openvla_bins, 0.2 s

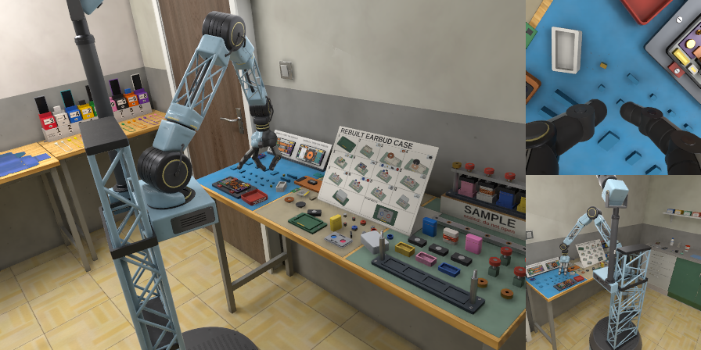R 20 -41 1954, 11 91 41, -97 1 24, 14, tips 0 -19 176, 30 123 158, 0 18 178, -30 122 159. Camera 851, -12 -91 -41

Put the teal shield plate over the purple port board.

172 121 132 124 90 111 22 128 128 128 128 130 127 128 128 128 128 129 127
